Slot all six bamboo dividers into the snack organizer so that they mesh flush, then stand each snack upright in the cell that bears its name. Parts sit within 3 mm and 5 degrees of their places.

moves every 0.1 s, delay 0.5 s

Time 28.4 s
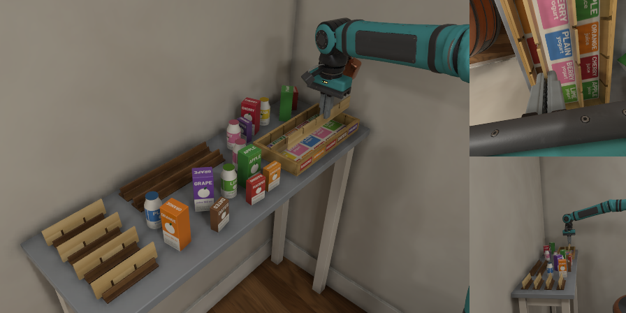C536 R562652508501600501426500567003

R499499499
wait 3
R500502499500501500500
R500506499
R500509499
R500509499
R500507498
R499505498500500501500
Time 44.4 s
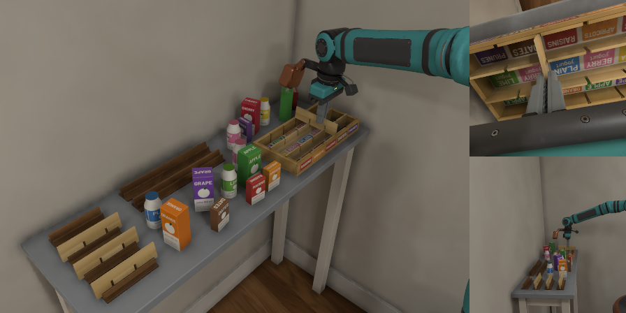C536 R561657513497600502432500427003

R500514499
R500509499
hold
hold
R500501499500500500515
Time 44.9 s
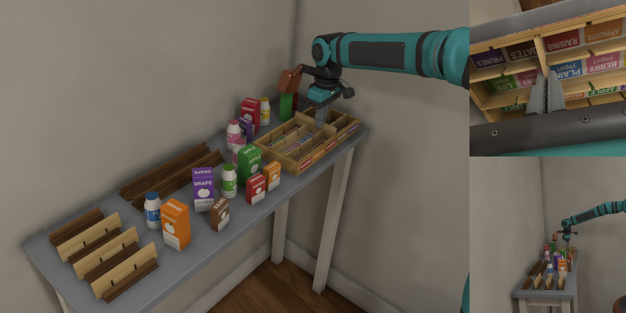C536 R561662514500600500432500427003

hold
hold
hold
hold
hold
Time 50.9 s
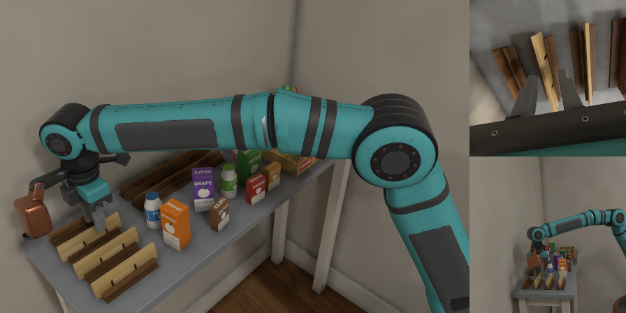C536 R424662409500600500574500432030

hold
hold
hold
hold
R501498500
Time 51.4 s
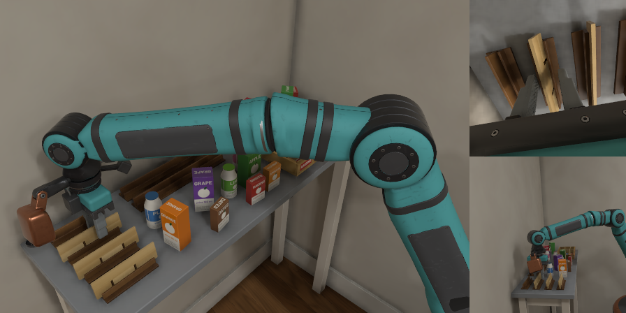C536 R424665409500600500574500432030

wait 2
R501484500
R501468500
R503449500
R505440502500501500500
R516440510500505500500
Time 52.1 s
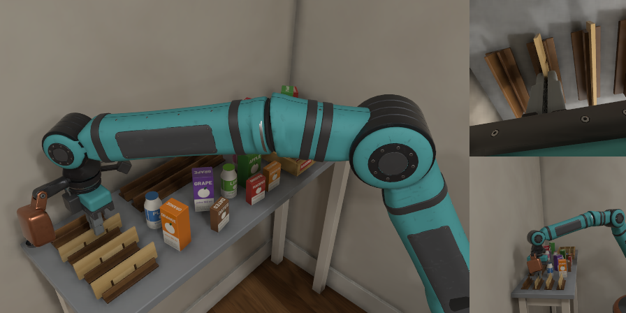C536 R424665409500600500574500432003

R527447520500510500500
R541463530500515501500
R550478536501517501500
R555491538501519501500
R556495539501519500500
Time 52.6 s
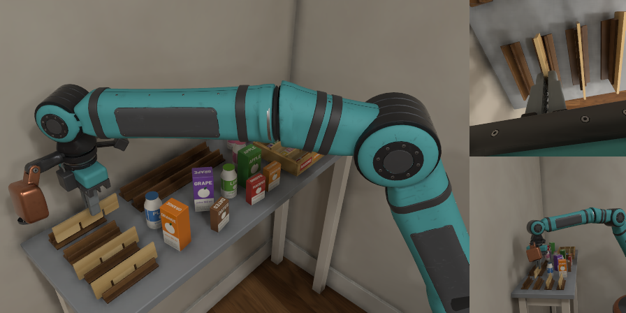C536 R425645410500600500572500431004

R556496540500519500500
R557496540500519500500
R557496540501520500500
R557496539501520500500
R556496540501520500500
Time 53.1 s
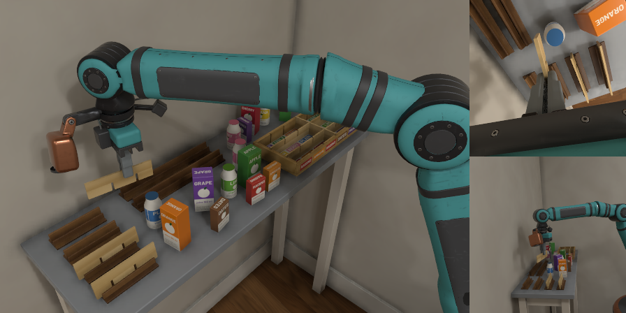C536 R446636425499600501552501415003

R556496540500519501500
R556495540501519501500
R557496540501519501500
R556496540501519500500
R556496540500520500500
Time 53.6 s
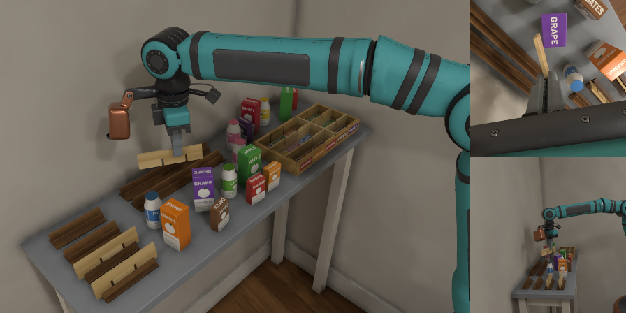C536 R471635444499600501524501403003

R556496540500520500500
R557496540500519500500
R557496540501519500500
R556496539501519500500
R556496539501519501500
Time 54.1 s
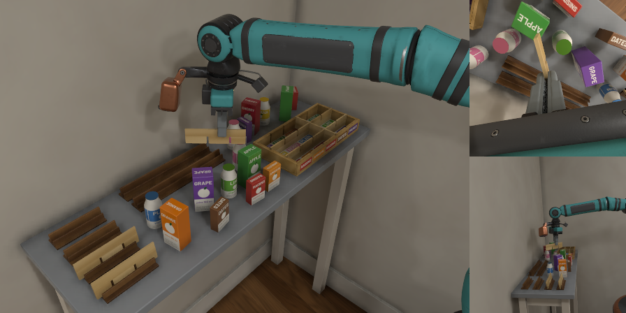C536 R495634462498600501494501400003

R556498540500519501500
R556501540500519500500
R554505540500519500500
R552513538501518500500
R548521535501517500500
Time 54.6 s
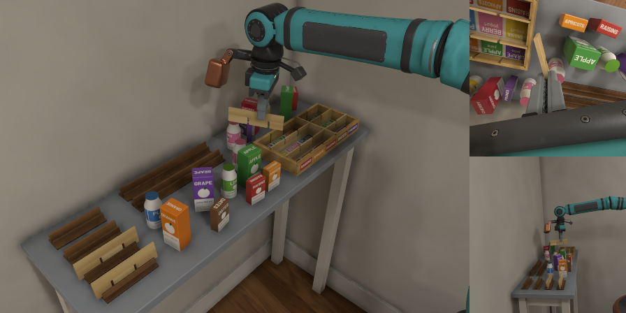C536 R520633480497600502464501407003

R539532528501513500500
R528541521500510500500
R516540511
R507533504
R502518500
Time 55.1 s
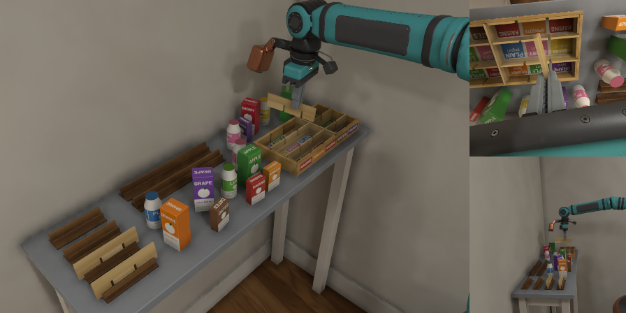C536 R543637497497600502439500421003

hold
hold
hold
hold
hold
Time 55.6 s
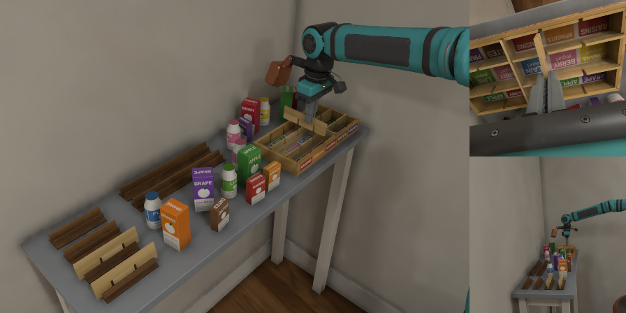C536 R550652503497600502432500426003

R500499499
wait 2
R500503499501500500500
R500507499501501501500
R500509499
R500509499
R501507498
R502505498
R502504498499499499500
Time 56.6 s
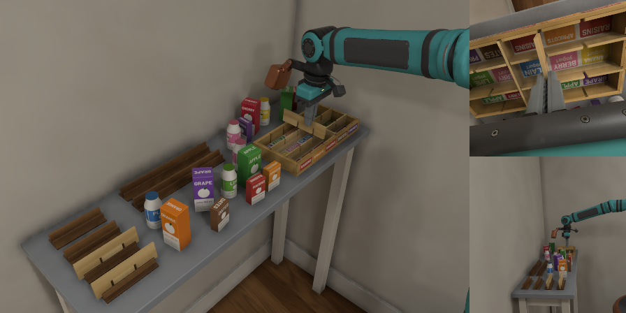C536 R550654503497600503432500426003

R500505499498500498500
R500505500
R499507500498500498500
R500511500
R500515499
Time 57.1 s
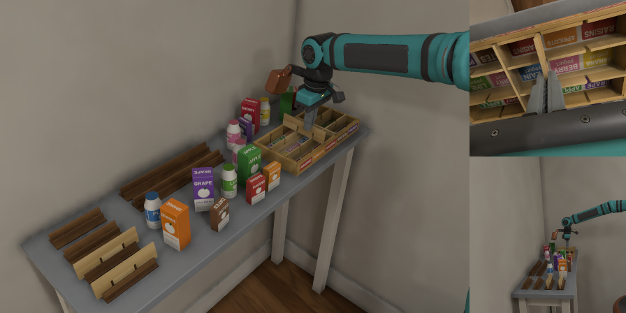C536 R550657502496600503432500427003

R500517499
R500514499
R500509499
hold
hold
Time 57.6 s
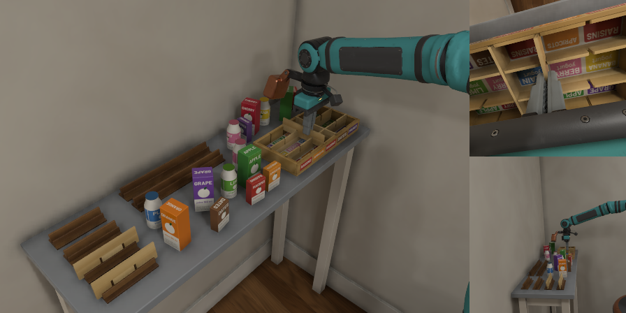C536 R550662502499600501432500427003

hold
R501501499500500500515
hold
hold
R500499499
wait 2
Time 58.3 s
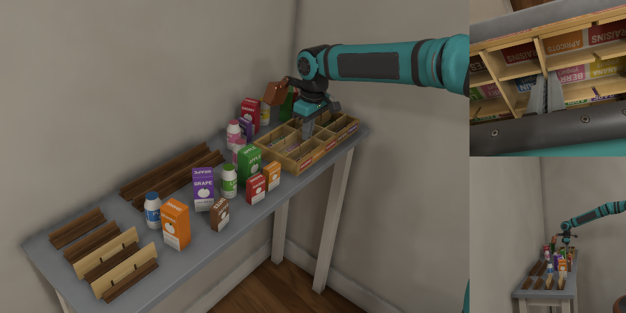C536 R550665502499600501432500427003

R500484499
R497468496500499500500
R490452490500496500500
R482447482500492500512
R471454473500488500500
R462465465500485500500
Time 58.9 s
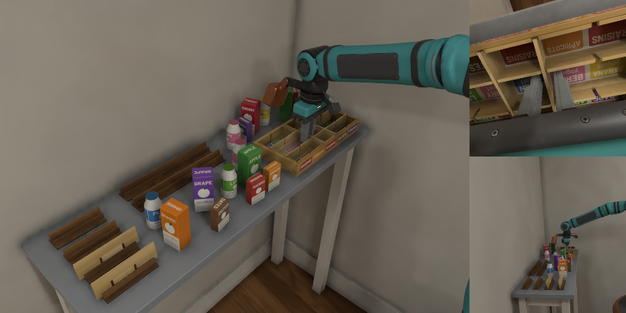C536 R550666502499600501432500427018

R456480459500483500500
R453490456500481500500
R452496455500481500500
R451498454500481500500
R451499455499481500500
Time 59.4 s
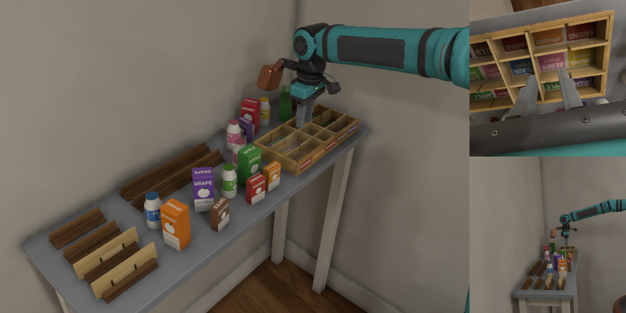C536 R543647496499600501440500420030

R451500454499481500500
R451501455499480500500
R451500455500480500500
R451500455500481501500
R452499455499481501500
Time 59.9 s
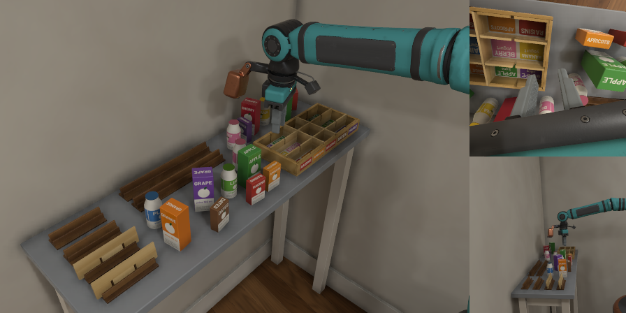C536 R522643476500600501465501406030

R452500455499481501500
R451500455499481500500
R451499455500481500500
R451500455500481500500
R452499455499481501500
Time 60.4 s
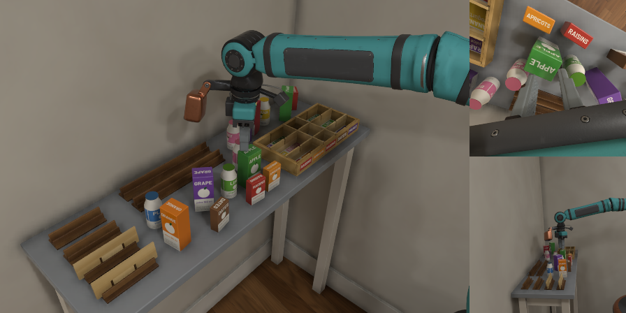C536 R500643456500600501495501400030

R452500455499481501500
R452500455499480500500
R451500455500480500500
R452501455499481500500
R453502456499482500500
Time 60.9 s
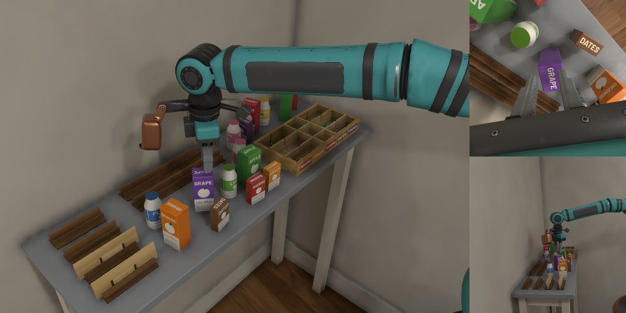C536 R478643436500600501524501403030

R454505457499482500500
R455509458500482501500
R459517461500483501500
R465524466500486501500
R477527478499491500500
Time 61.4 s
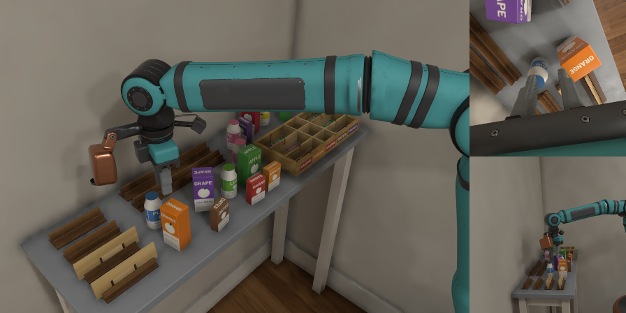C536 R456643416500600501552500415030

R489524489
R498515497
hold
R501500500500500501500
hold
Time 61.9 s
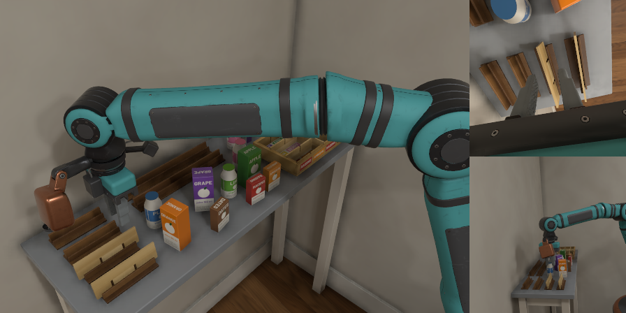C536 R437651399500600501572500431030

hold
hold
hold
R502498500
hold
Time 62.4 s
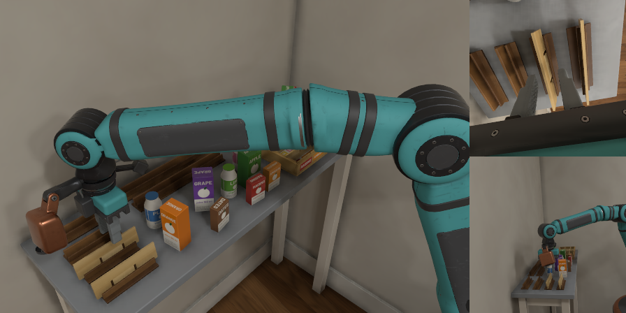C536 R435656397500600500573500432030

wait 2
R502508500
R502518501
R502523501
R501519500
R502512500
R501506500
hold
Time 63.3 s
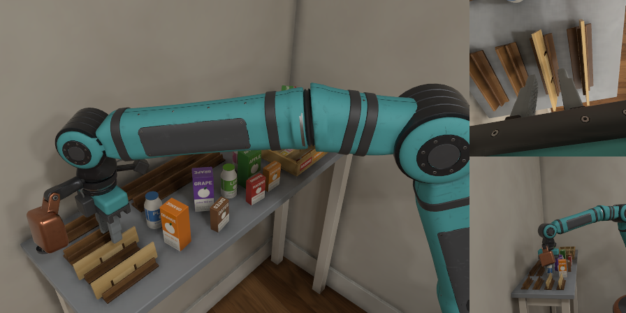C536 R436658397500600500573500432030

hold
R501498499500500500470
hold
hold
hold
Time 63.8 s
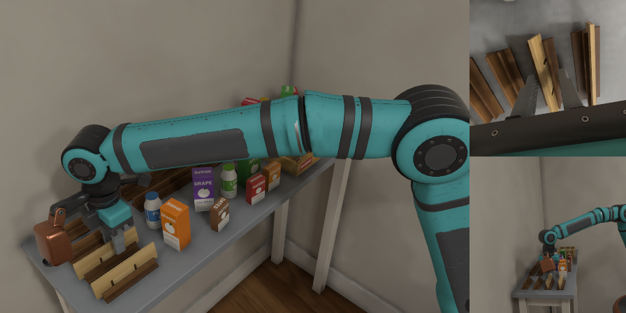C536 R436665398500600500573500432030

hold
hold
R501485500
R501470500
R502451500
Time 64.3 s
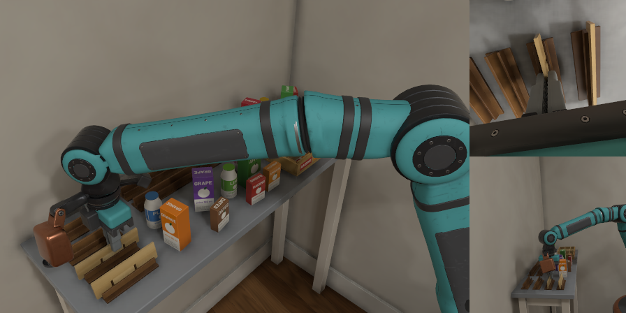C536 R436665398500600500573500432003

R504442502500501500500
R509438507500504500500
R518441515500507500500
R530453525500512500500
R540467534501516500500
R547483540501520500500
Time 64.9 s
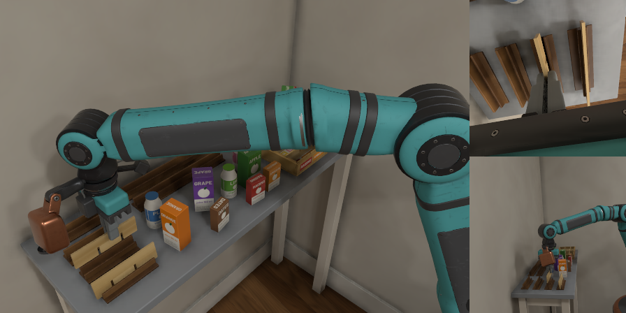C536 R436651398500600500573500432003

R549493542501521501500
R551499543501521501500
R551500543501521501500
R551500543501521500500
R551500544500521500500
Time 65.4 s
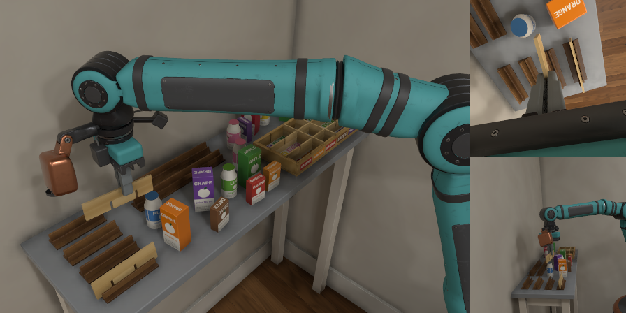C536 R449633410500600500559500419003

R551501544500521500500
R551501544501521501500
R550501543501521501500
R550500543501521501500
R551500543500521500500
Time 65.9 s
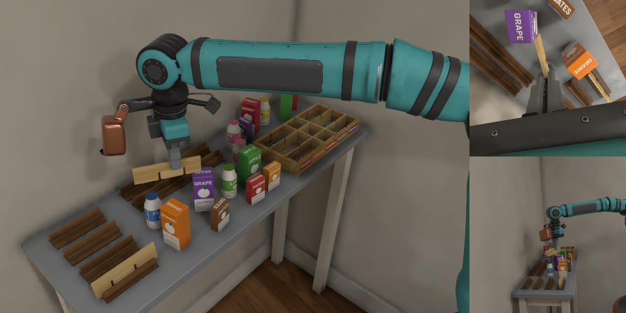C536 R471633429499600501529501404003

R551501543500521500500
R551500543501521500500
R550501544501521500500
R550500544501521501500
R550502544501521501500
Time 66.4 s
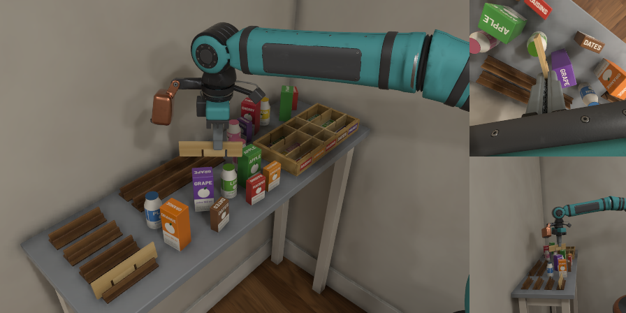C536 R493634449498600501497501400003

R550504543501521501500
R550506542500521500500
R548511541500520500500
R545516540500519500500
R539525535501516500500
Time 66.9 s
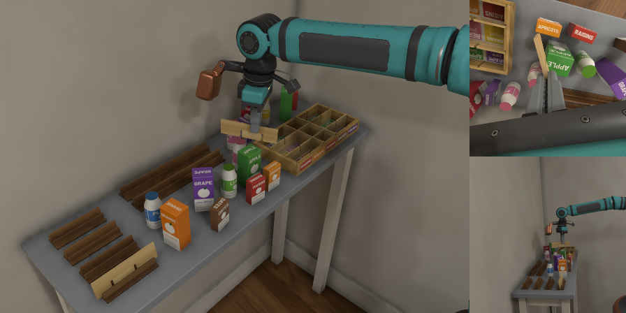C536 R515635469497600502464501407003

R532533527501513500500
R520534516501508500500
R509528507
R502516502
R500507500
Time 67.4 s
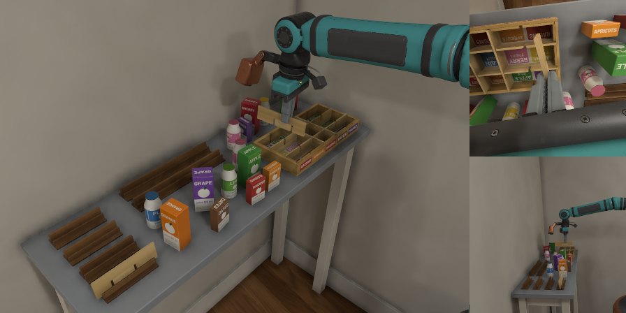C536 R535642487497600502438500422003

hold
hold
hold
hold
hold
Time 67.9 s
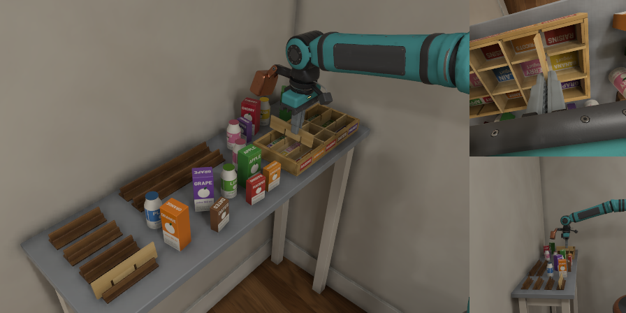C536 R540653491497600503432501426003

hold
R500499499
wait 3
R501502499
R500506500
R500509500
R500509499
R502507498
R502505498
R502504499499500499500
